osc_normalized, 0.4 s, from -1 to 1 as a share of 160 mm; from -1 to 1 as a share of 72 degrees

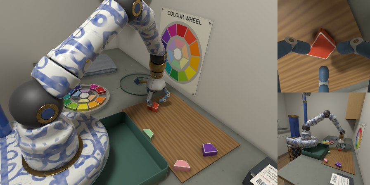R 547 174 51, 0 0 -100, 89 45 0, 47, tips 0 -31 133, 27 16 133, -27 16 133. Base. Camera 71 -413 614, 45 69 -56, 85 -53 3

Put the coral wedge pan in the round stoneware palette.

[0.007, -0.017, -0.018, 0.000, 0.001, -0.021, 0.34, 0.000, 0.000, 0.000, 0.000, 0.000, 0.000, 0.000, 0.000, 0.000, 0.000, 0.000, 0.000]
